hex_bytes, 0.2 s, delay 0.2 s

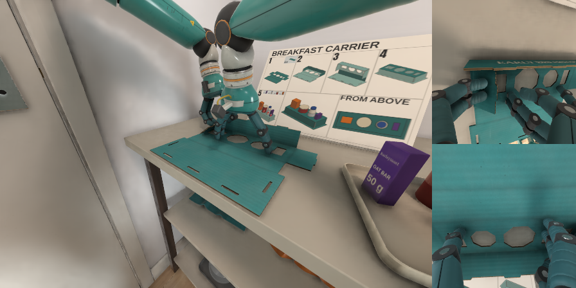R 68 156 357, 15 96 22, -78 -2 62, 126, tips 0 -76 145, 12 74 147, -12 74 147. L 19 140 449, 22 95 -20, 73 -30 -61, 49, tips 0 32 129, 12 -33 133, -12 -34 134. Base. Head 34 25. Camera 174, 0 43 90, 100 0 0

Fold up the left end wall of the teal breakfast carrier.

80080080080080080012880080080080080080080080080080776D7899058117FEA2A8008008008008008008008237E7800800800800800
